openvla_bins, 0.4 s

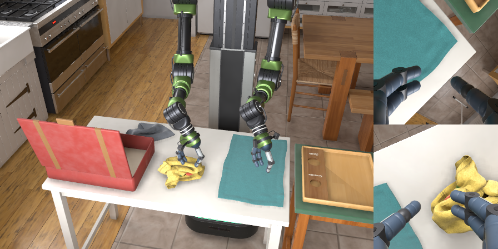R 15 161 1720, 0 86 51, -88 -24 40, 42, tips 0 -30 146, 12 29 147, -12 29 147. L 315 170 1635, 11 90 42, 43 34 -84, 41, tips 0 30 145, 12 -28 147, -12 -29 146. Base. Camera 1232, -1 -83 -56

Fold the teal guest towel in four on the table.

188 133 99 134 120 122 85 128 128 128 128 128 128 128 128 128 156 136 120 143 114 130 84 128 128 128 128 128 128 128 128 128 128 128 128
